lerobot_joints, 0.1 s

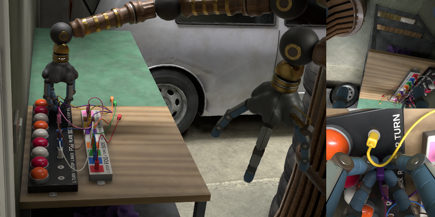R joints 41 78 -100 51 90 -73 -114, 844 -435 60, 1 6 -100, -58 81 4, 16, tips 0 -18 179, 18 0 179, 1 17 178, -18 -1 179. L joints 99 97 -84 143 -75 78 102, 394 367 322, 5 -20 -98, 53 83 -15, 195, tips 0 110 179, 110 0 179, 0 -110 179, -110 0 179. Torso joints 453. Base. Camera 892 1336 885, -23 -88 -42, -97 21 10
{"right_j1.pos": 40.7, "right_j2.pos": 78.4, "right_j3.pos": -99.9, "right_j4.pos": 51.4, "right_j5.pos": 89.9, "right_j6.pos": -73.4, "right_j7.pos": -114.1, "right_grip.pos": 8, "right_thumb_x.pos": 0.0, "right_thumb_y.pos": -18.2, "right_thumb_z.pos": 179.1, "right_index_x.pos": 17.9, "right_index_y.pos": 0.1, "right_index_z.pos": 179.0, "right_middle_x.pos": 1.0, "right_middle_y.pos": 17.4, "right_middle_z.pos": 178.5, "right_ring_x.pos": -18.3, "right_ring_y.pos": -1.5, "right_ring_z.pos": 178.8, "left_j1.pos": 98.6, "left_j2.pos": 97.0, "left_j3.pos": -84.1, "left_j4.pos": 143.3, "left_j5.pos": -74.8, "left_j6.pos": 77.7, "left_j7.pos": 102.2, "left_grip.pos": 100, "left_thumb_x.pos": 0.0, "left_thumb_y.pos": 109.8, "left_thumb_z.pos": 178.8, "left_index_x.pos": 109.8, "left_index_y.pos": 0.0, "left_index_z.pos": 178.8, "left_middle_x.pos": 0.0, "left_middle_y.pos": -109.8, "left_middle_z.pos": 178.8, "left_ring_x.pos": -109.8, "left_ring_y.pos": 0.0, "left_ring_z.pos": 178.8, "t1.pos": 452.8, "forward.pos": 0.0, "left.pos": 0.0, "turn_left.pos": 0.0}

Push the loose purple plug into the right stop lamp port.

{"right_j1.pos": 40.3, "right_j2.pos": 78.0, "right_j3.pos": -99.9, "right_j4.pos": 50.5, "right_j5.pos": 89.8, "right_j6.pos": -73.3, "right_j7.pos": -114.6, "right_grip.pos": 1, "right_thumb_x.pos": 0.0, "right_thumb_y.pos": -18.7, "right_thumb_z.pos": 179.2, "right_index_x.pos": 18.4, "right_index_y.pos": -0.5, "right_index_z.pos": 178.8, "right_middle_x.pos": -11.2, "right_middle_y.pos": -1.0, "right_middle_z.pos": 167.7, "right_ring_x.pos": 1.7, "right_ring_y.pos": 10.6, "right_ring_z.pos": 166.8, "left_j1.pos": 98.5, "left_j2.pos": 97.0, "left_j3.pos": -84.1, "left_j4.pos": 143.2, "left_j5.pos": -74.8, "left_j6.pos": 77.7, "left_j7.pos": 102.3, "left_grip.pos": 100, "left_thumb_x.pos": 0.0, "left_thumb_y.pos": 109.8, "left_thumb_z.pos": 178.8, "left_index_x.pos": 109.9, "left_index_y.pos": 0.0, "left_index_z.pos": 178.8, "left_middle_x.pos": 0.0, "left_middle_y.pos": -109.9, "left_middle_z.pos": 178.8, "left_ring_x.pos": -109.8, "left_ring_y.pos": 0.0, "left_ring_z.pos": 178.8, "t1.pos": 452.6, "forward.pos": 0.2, "left.pos": 0.0, "turn_left.pos": 0.0}
